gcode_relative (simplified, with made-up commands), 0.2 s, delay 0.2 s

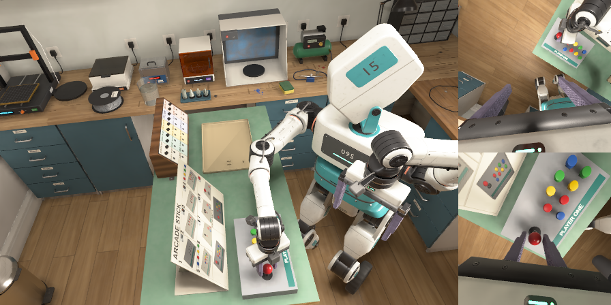R 569 3 915, 0 0 -100, -95 30 0, 44. L 404 176 1224, 0 0 -100, 0 -100 0, 128. Base. Camera 924 288 1951, -45 -53 -72, -71 70 -7

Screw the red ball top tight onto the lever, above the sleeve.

T1 G91 G1 X0.0 Y-0.1 Z-0.6 A0.0 B0.1 C22.7 S44.5
